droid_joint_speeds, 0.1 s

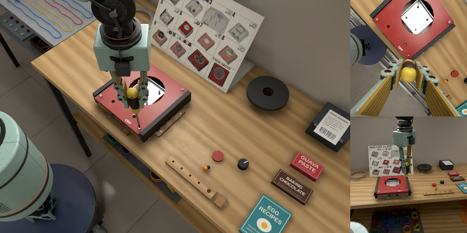R joints 93 11 125 0 43 95, 7 -529 223, 0 0 -100, -12 -99 0, 30. Torso joints 75. Base. Camera -534 -585 947, 54 -6 -84, -12 -99 0

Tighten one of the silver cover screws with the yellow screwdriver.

[0.01, 0.01, -0.01, 0.02, 0.01, -1.58, 0.89, 0.000, 0.000, 0.000, 0.00]
